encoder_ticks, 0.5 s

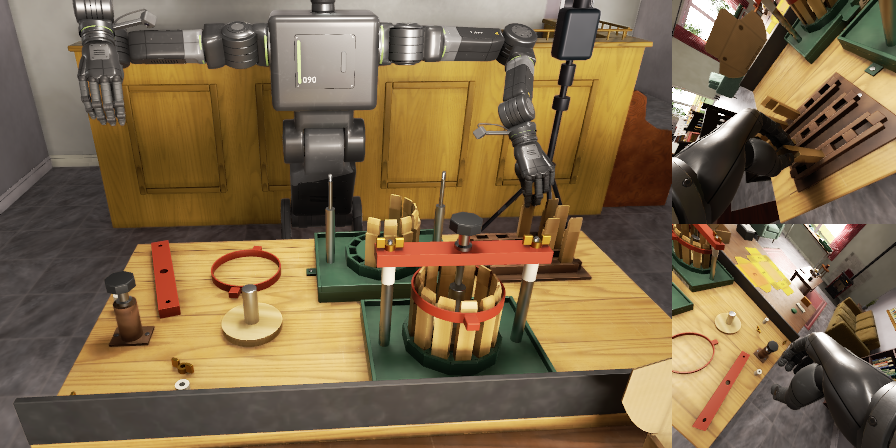R joints 69 87 -45 106 92 -77 5, 410 -435 377, 0 0 -100, 97 25 0, 30, tips 15 24 124, 21 69 125, 4 69 125, -12 70 122, -28 72 109. L joints 95 102 -120 120 42 -41 36, 335 491 126, 0 21 -98, -100 1 0, 4, tips 15 -37 125, 24 -55 126, 6 -56 125, -10 -41 64, -21 -40 58. Torso joints 375. Base. Camera 1473 -76 674, -88 7 -46, 7 100 0
2831,3034,1540,3249,3100,1175,2103,30,15,24,124,21,69,125,4,69,125,-12,70,122,-28,72,109,3132,3204,680,3408,2531,1580,2462,4,15,-37,125,24,-55,126,6,-56,125,-10,-41,64,-21,-40,58,375,0,0,2048

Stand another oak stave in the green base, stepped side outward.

2831,3035,1540,3249,3100,1176,2103,30,15,24,124,21,69,126,4,69,125,-12,70,122,-27,72,109,3136,3223,742,3432,2597,1530,2407,0,17,-51,119,22,-46,122,6,-50,122,-10,-40,60,-21,-40,54,375,0,0,2048
